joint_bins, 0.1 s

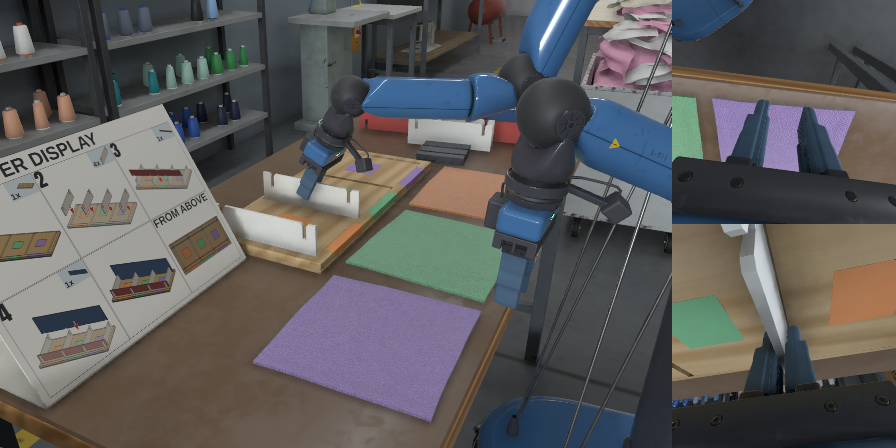R joints 4 14 79 -14 -71 34, 600 -304 57, 35 -26 -90, 59 81 0, 10. L joints 3 -5 119 3 -111 -41, 401 221 129, 6 -5 -100, 64 77 0, 30. Torso joints 757. Base. Camera 708 812 527, -13 -89 -44, -99 15 -1

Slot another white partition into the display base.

128 129 127 128 128 128 0 128 128 128 128 128 128 82 128 128 128 128
